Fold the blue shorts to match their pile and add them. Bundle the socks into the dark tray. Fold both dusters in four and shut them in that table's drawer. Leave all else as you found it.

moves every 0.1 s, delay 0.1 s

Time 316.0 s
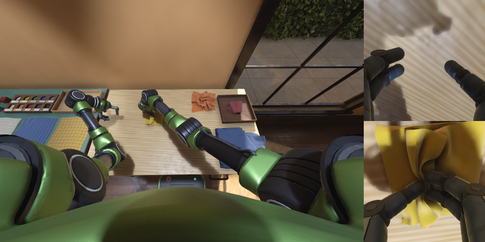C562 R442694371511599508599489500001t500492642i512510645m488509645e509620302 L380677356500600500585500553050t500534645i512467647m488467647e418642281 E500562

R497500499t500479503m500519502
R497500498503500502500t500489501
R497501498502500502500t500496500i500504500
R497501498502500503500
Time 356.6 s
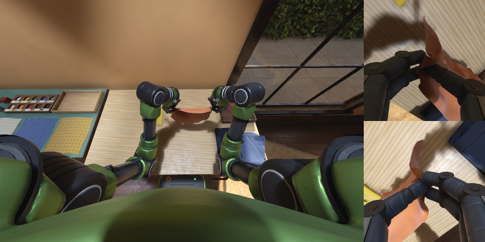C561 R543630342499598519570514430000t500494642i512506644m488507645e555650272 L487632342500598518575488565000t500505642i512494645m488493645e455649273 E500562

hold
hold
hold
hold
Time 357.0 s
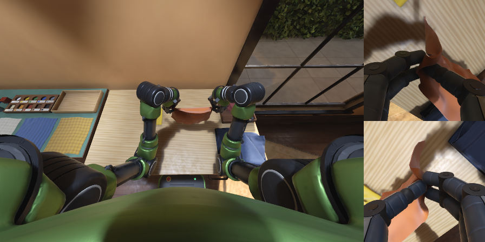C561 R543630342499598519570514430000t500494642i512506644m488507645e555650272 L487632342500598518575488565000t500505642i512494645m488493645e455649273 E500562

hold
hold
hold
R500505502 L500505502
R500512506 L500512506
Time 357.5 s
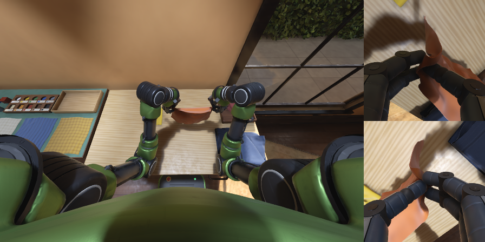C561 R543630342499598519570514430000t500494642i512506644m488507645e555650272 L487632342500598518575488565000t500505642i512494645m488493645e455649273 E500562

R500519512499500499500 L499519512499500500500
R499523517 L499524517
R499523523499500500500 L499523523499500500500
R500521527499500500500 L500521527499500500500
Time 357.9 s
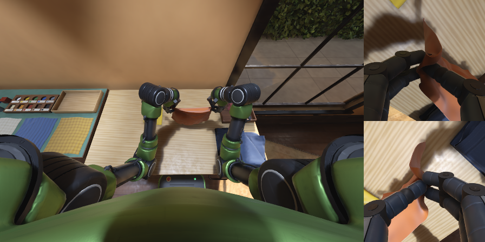C561 R543635346500598518570513429000t500494642i512506644m488507645e555650270 L487637346500598518575488565000t500505642i512494645m488493645e454649272 E500562

R500517531 L500517531499500500500
R500515533499500500500 L500515532499500500500
R500515534 L500515533
R500515533 L499515533499500500500
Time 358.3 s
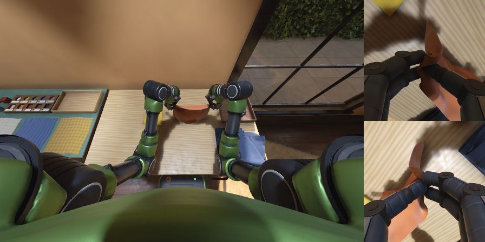C561 R543642356500599516570512429000t500494642i512506644m488507645e555649273 L487644356500599516575490565000t500505642i512494645m488493645e454648275 E500562

R500516532500500500500 L499516533
R499516532499500500500 L500517532
R500518531 L500518530500500500500
R500519529499500500500 L500520529499500500500
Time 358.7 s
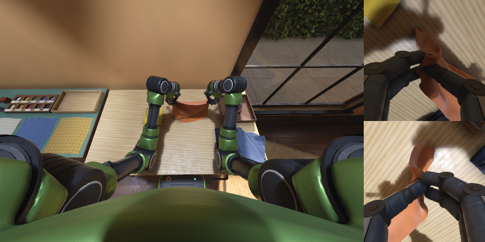C562 R543648368500599515570511429000t500494642i512506644m488507645e555647279 L487650368500599514575491565000t500505642i512494645m488493645e454646281 E500562

R500521526 L499521527
R500523525499500500500 L499523525499500500500
R499525523 L499525523499500500500
R499527522498500500500 L500527522498500500500
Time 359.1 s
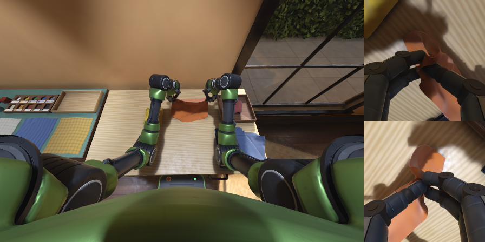C562 R543655378500599513570509429000t500494642i512506644m488507645e555646284 L487658378500599512576492565000t500505642i512494645m488493645e454644285 E500562

R499529521498500500500 L500530521498500500500
R500530519498500500500 L500530519
R500527516 L500527515499500500500
R500521511 L500521510
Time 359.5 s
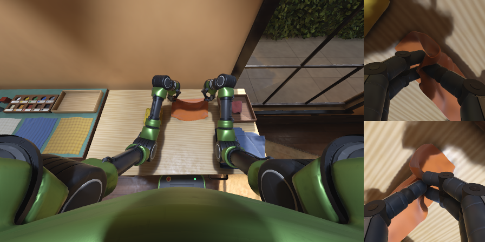C562 R542665385500600510570507429000t500494642i512506644m488507645e555644287 L487668386500600510576494565000t500505642i512494645m488493645e455642289 E500562

R500513505500500500500 L500512505
L499505501500500499500
hold
L499500499
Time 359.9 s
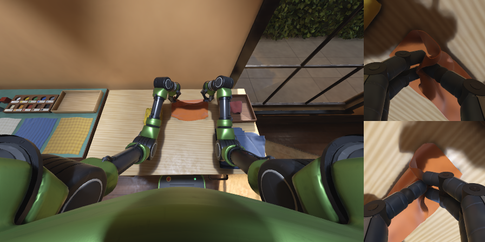C562 R542671388500600509570507429000t500494642i512506644m488507645e555643288 L487673388500600509576494565000t500505642i512494645m488493645e455642290 E500562

hold
hold
hold
hold
hold
L500499499
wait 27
R500497502 L500497501
R500495505501500500500 L500495504501500500500
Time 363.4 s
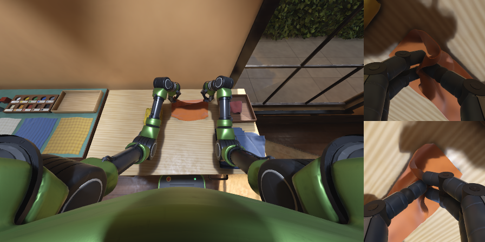C562 R542671388500600509570507429000t500494642i512506644m488507645e555643288 L487674388500600509575494565000t500505642i512494645m488493645e455642290 E500562

R500493509502500500500 L500493509502500500500
R499492512503500500500 L499493512503500500500
R499492514503500500500 L499493514503500500500
R499494514503500500500 L499494514504500500500
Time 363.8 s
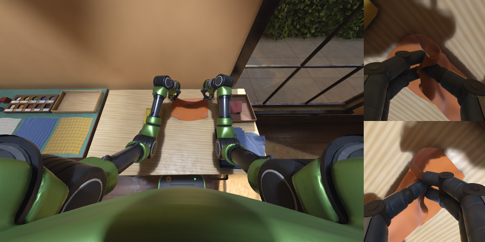C562 R542669391500599511570508429000t500494642i512506644m488507645e555642290 L487672391500599510575493565000t500505642i512494645m488493645e455640292 E500562

R500496514503500500500 L500496515
R500498515504500500500 L500498515503500500500
R500499515 L500500516503500500500
R500500515503500500500 L500500515503500500500
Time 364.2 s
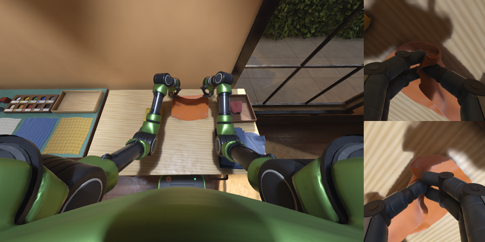C562 R542668397500599514570511429000t500494642i512506644m488507645e555641294 L487671397500599514576491565000t500505642i512494645m488493645e455639296 E500562

R500500513 L499501513503500500500
R500501510502500500500 L499501509
R500501506 L500500505
L500499502501500500500
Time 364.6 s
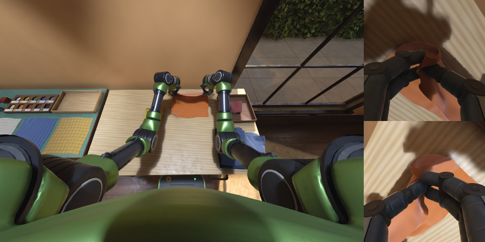C562 R542669402500599517570512429000t500494642i512506644m488507645e555639296 L487671402500599517576489565000t500505642i512494645m488493645e456637298 E500562

hold
hold
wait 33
L500499500
R500498501501500500500 L500498502
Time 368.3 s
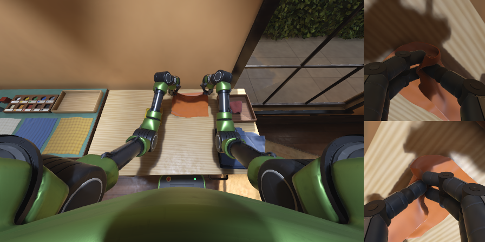C562 R542669403500598517570513430000t500494642i512506644m488507645e555639297 L487671403500598517576488565000t500505642i512494645m488493645e456637298 E500562

R500497502 L500496505501500500500
R500496504502500500500 L500494507502500500500
R499496504502500500500 L499494508
R499496504502500500500 L499494508502500500500
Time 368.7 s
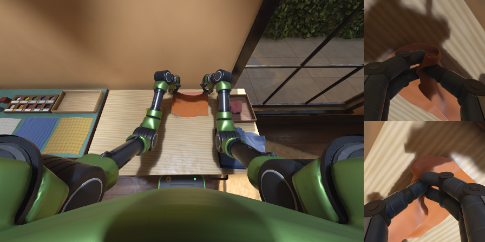C562 R542668404499598519570514430000t500494642i512506644m488507645e555638297 L487670405500598518576488564000t500505642i512494645m488493645e456636300 E500562

R499497504502500499500 L499495507502500500500
L500495505502500500500
R500498501
R500498500501500500500
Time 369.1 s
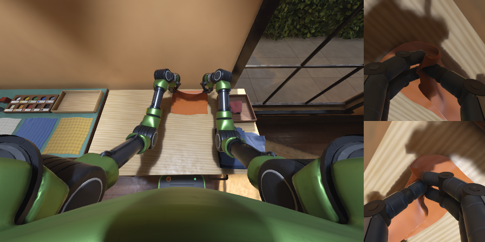C562 R542667405500598521570515430000t500494642i512506644m488507645e555638298 L487669407500598520576487564000t500505642i512494645m488493645e456634301 E500562

L500499499
hold
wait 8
R500504497499500500500 L500503498499500500500
R500509494497500500500 L500508496498500500500
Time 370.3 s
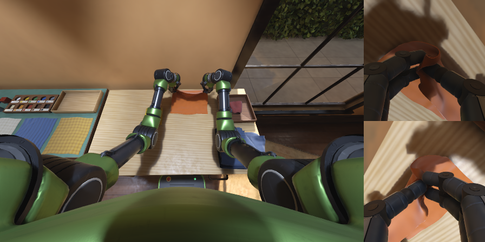C562 R542667406500598521570515430000t500494642i512506644m488507645e555638298 L487669407500598521576486564000t500505642i512494645m488493645e456634301 E500562

R500517490495500500500 L500514493496500500500
R500521487494500500500 L500519490494500500500
R500524485494500500500 L500522487493500500500
R500524484494500500500 L500522485494500500500
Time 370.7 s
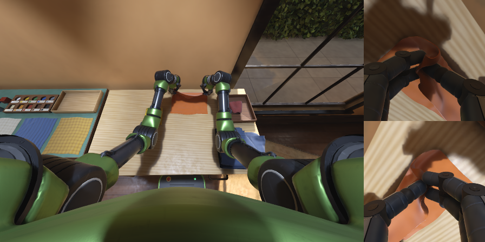C562 R542672403500599517570512429000t500494642i512506644m488507645e555639297 L487673406500599516576489565000t500505642i512494645m488493645e456635301 E500562

R500523482495500500500 L500522483494500500500
R500522480495500500500 L501522482495500500500
R500522479495500500500 L501521481495500500500
R500521479495500500500 L501522480495500500500
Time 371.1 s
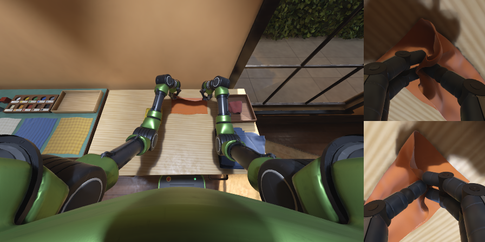C562 R543681397500600510570507429000t500494642i512506644m488507645e555641293 L487681400500600509575494565000t500505642i512494645m488493645e456636299 E500562

R500522479495500500500 L500522481495500500500
R500521480495500500500 L500521482495500500500
R500519482495500500500 L500518484495500500500
R500514486496500500500 L500514487
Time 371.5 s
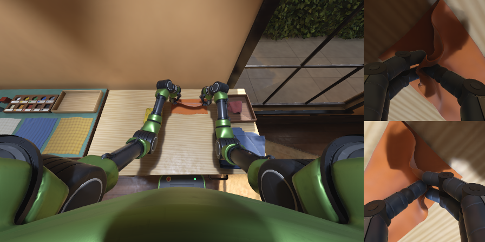C562 R543688390500600504570503428000t500494642i512506644m488507645e555643289 L488689394500600503576498565000t500505642i512494645m488493645e455638296 E500562

R500508492 L500508492498500500500
hold
hold
hold
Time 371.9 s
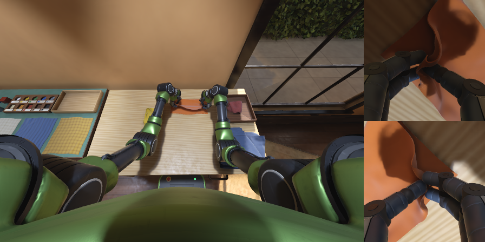C562 R543692387500600500570500428000t500494642i512506644m488507645e555644288 L488693391500600500576500566000t500505642i512494645m488493645e455639295 E500562

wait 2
R500499498t500505498i500497499m500496498 Lt500495498i500504498m500504498
Rt500491502i500510502m500509501 L499499499t500509502i500491501m500491501
Rt500476503i500523503m500522502 Lt500524503i500477502m500478502
Rt500472503i500526502m500525502 Lt500528503i500474502m500475502
Rm500520501
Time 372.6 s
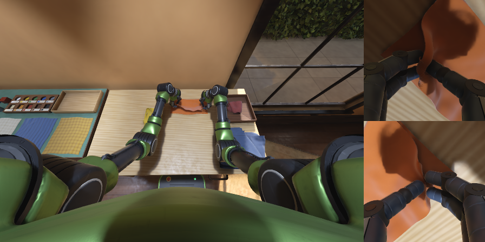C562 R543692387500600500570500428009t500487644i512513646m488513646e555644287 L488693391500600500576500566009t500513644i512487646m488487646e455639295 E500562

Rt500490500
hold
hold
hold
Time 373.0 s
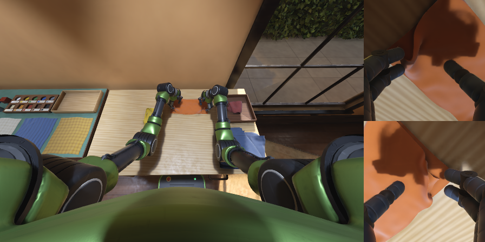C562 R543692387500600500570500428050t500466645i512533647m488533647e555644287 L488693391500600500576500566050t500534645i512467647m488467647e455639295 E500562

R500499499 L499499498
R501499498
R501498498
L499498498
hold
R500499498
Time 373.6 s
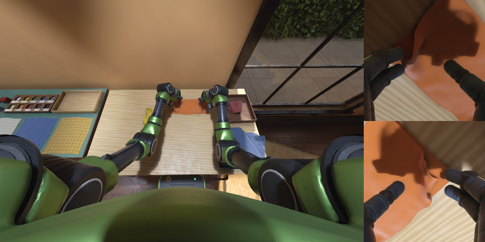C562 R543692386500600500570500428050t500466645i512533647m488533647e555644287 L487692391500600500576500565050t500534645i512467647m488467647e455639294 E500562

R501499498 L498499498
hold
R501498498
L499499498
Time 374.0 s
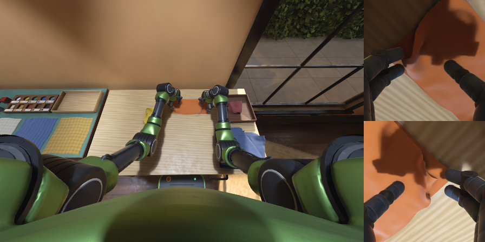C562 R543692386500600500570500428050t500466645i512533647m488533647e555644287 L487692390500600500576500566050t500534645i512467647m488467647e455639294 E500562

hold
hold
R500499499
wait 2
R499495499500499500500 L494492497500501500500
R497491500500497500500t500501500i500499500m500499500 L487484495500502500500
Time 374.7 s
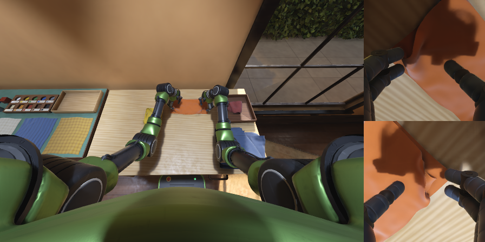C562 R544692386500600500570500428050t500466645i512533647m488533647e555644287 L487692390500600500576500566050t500534645i512467647m488467647e455640294 E500562

R493485502500494500500 L478474492500504500500
R489483503500492500500 L471468490500506500500
R486484504500491500500 L465468488500507500500
R483488504500490500500 L463473487500507500500
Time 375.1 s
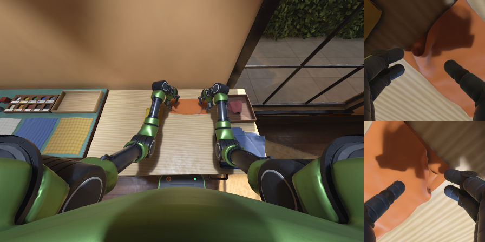C562 R542688387500600500574500432049t500467645i512532647m488532647e555643289 L481685388500600500578500562050t500534645i512467647m488467647e452641292 E500562

R480493504500488500500 L461479486500507500500
R476497504500487500500t500501500i500499500m500499500 L459483486500506500500
R470499504500486500500 L457487485499506500500
R465499504500486500500 L455488485499505500500
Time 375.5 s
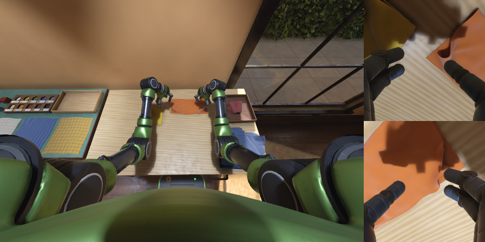C562 R535685388500600500582500443048t500467645i512532647m488532647e553641292 L467677384500600501583499556050t500534645i512467647m488467647e447643290 E500562

R461500504500486500500 L454489485499505500500
R457500504500486500500 L453490485500505500500
R455502503500486500500 L452491484500506500500
R453502503500486500500t500501500i500499500m500499500 L451492484500506501500
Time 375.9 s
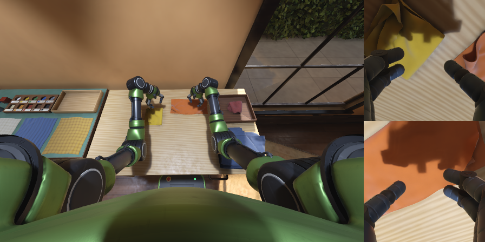C562 R523686390500600500591500458047t500468645i512531647m488532647e549638297 L452673379501600500586499551050t500534645i512467647m488467647e442644287 E500562

R453502503500486501500 L451492483499505501500
R453502504501486501500 L451493483499505500500
R454503504501486501500m500499500 L451494483499505500500
R456503503500486500500 L451495483500505500500
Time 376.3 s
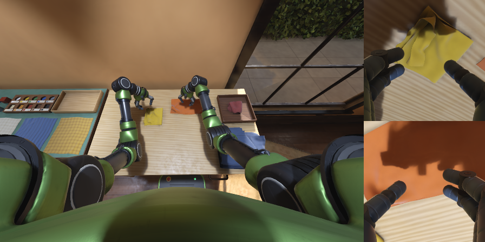C562 R506687392500600500596500473046t500468645i512531647m488531647e543634302 L435671373500600500589500545050t500534645i512467647m488467647e436644285 E500562

R460503503500487500500 L452496483500505501500
R465504503500487500500 L453498482500505501500
R469510503500489500500 L453499481500505501500
R474515503500491499500 L455499481500505500500
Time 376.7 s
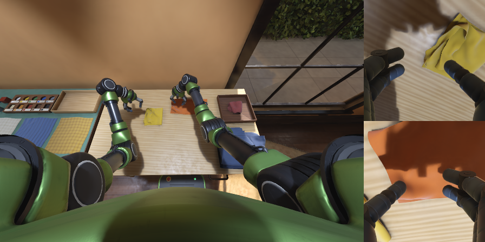C562 R492688393501600500599499489045t500468645i512531647m488530647e536627309 L418670368500600500592500539050t500534645i512467647m488467647e431644284 E500562

R480516502500493498500 L462499484
R486514501501495498500 L471499487499502500500
R493509500501497499500 L484499492
R498504499
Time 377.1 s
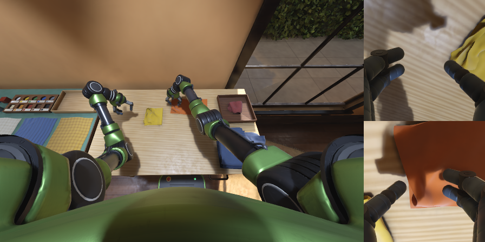C562 R484694394503600500600497499045t500468645i512531647m488530647e530619315 L404670362501600500594499535050t500534645i512467647m488467647e426643283 E500562

L499498498
hold
hold
hold
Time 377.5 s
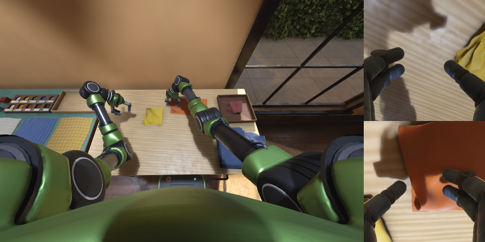C562 R483695395503600500600497500045t500468645i512531647m488530647e529618315 L402670361501600500594500535050t500534645i512467647m488467647e425643284 E500562

hold
hold
R502499498 L502498499
hold
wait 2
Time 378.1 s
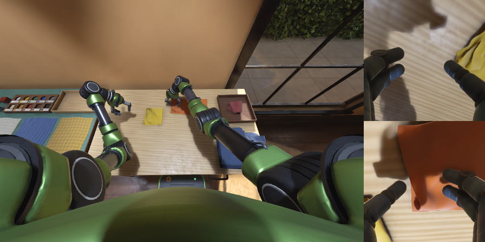C562 R484695394503600500600497500045t500468645i512531647m488530647e530618315 L402670361500600500594500535050t500534645i512467647m488467647e425643284 E500562

R502500499
R502502499
R501504499
R501507499
R501508499
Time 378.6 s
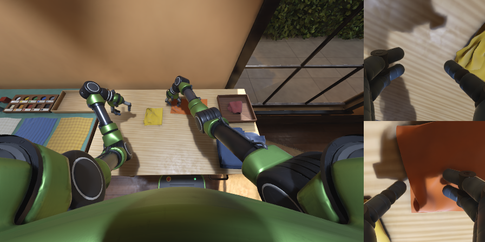C562 R484696395503600500600497500045t500468645i512531647m488530647e530618316 L402670361500600500594500535050t500534645i512467647m488467647e425643284 E500562

R501508499
R501506499
R501505498
hold
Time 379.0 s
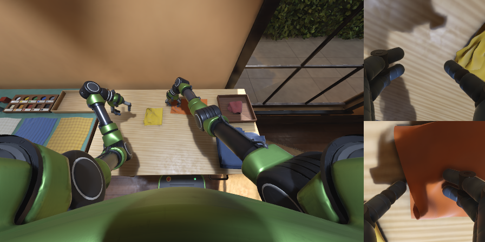C562 R484699395503600500600497500045t500468645i512531647m488530647e529616317 L402670361500600500594500535050t500534645i512467647m488467647e425643284 E500562

R502501498t500502500i500497500m500498500
Rt500503499m500497499
R503501498t500508499i500494499m500494499
R504500498t500512497i500492498m500491498
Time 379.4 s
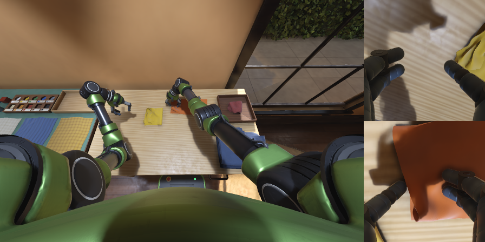C562 R484700395503600500600497500044t500469645i512529647m488530647e529615318 L402670361500600500594500535050t500534645i512467647m488467647e425643284 E500562

R504500498t500513497i500490498m500490498
R504500498t500511497i500491498m500490498
R504499498t500508499i500492499m500492499 L501499499
Rt500506499i500493499m500493499
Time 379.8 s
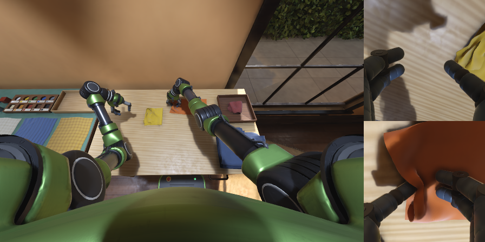C562 R484700395503600500600497500021t500482642i512521645m488520645e529615318 L402670361500600500594500535050t500534645i512467647m488467647e425643284 E500562

R503499498t500505499i500494499m500494499
R503499498t500505499i500495499m500495499
R504499498i500496500m500496500
R504498498t500503500i500496500m500496500
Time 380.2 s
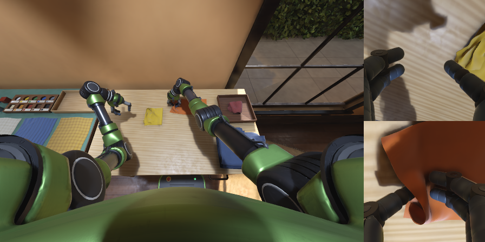C562 R485700395503600500600497500007t500489641i512513644m488513643e530616317 L402670361500600500594500535050t500534645i512467647m488467647e425643284 E500562

R504498498t500503500
Rt500503500i500497500m500497500
R503499498i500497500m500497500
Rt500500501i500499501m500499501
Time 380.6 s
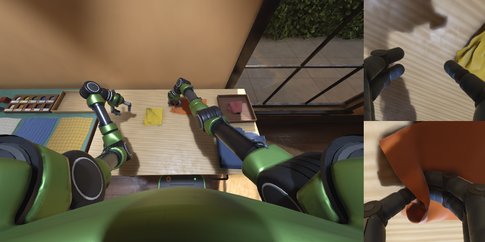C562 R486700395503600500600497500000t500492641i512510644m488509644e530617317 L402670361500600500594500535050t500534645i512467647m488467647e425643284 E500562

R502499498500500499500t500498502i500501501m500501501
Rt500497502i500502501
Rt500497502i500502501m500502501
R501499499i500502501
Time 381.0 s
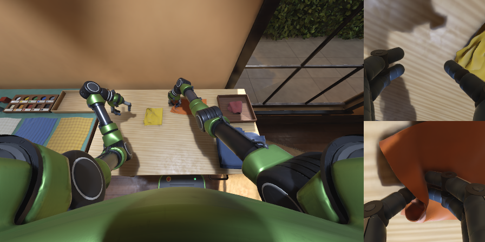C562 R486700395504600500600496500001t500491643i512509645m488509644e530617317 L402670361500600500594500535050t500534645i512467647m488467647e425643284 E500562

Rt500497501i500503501m500502501
Rt500498501m500502501
Rt500498501m500502501
Ri500502501m500502501
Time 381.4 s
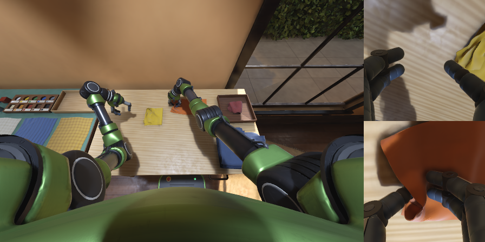C562 R486700395504600500600496500005t500488644i512511645m488510645e530617317 L402670361500600500594500535050t500534645i512467647m488467647e425643284 E500562

Ri500501501m500501501
R501499498t500504498i500497499m500497499
Rt500509496i500493498m500493498
R501498498t500512495i500491497m500491497
R501496498500500501500
R502492498501500502500t500509496i500493497
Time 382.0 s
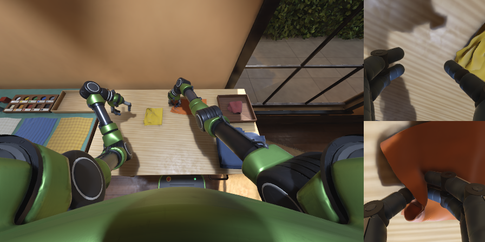C562 R486700395504600500600496500000t500492643i512509645m488508645e530617317 L402670361500600500594500535050t500534645i512467647m488467647e425643284 E500562

R504487498501500504500m500493497
R507480498501500506500i500492497
R510474498501500507500
R514471498502500509500
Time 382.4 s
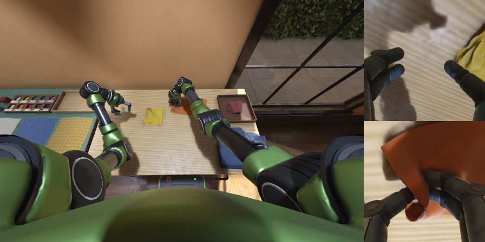C562 R487696395500600501600500500000t500493642i512508645m488507645e533621314 L403670361500600500594500535050t500534645i512467647m488467647e425643284 E500562

R518470499502500510500
R522472498502500511500
R526474498502500511500
R529479498503500511500
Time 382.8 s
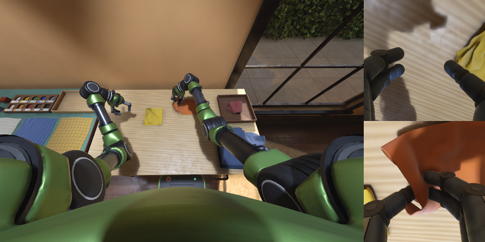C562 R492686395489599503599511500000t500493643i512508645m488507645e539628309 L402670361501600500594500535050t500534645i512467647m488467647e425643284 E500562

R530482499503500512500
R532485499503501512500
R533488499502501511500
R529491499502501509500
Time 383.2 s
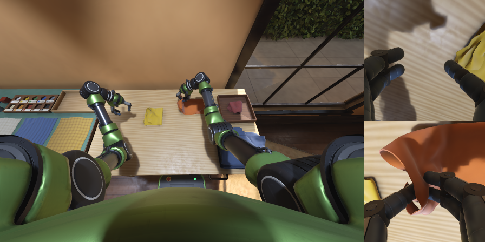C562 R502680395475597507597525500000t500493643i512508645m488507645e546632305 L402670361501600500594500535050t500534645i512467647m488467647e425643284 E500562

R523495498501500507500
R515497499501500505500
hold
hold
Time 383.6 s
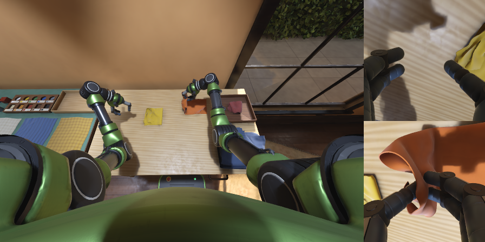C562 R510678395466594509594534500000t500493643i512508645m488507645e551634303 L402670361500600500594500535050t500534645i512467647m488467647e424643284 E500562

hold
hold
hold
hold
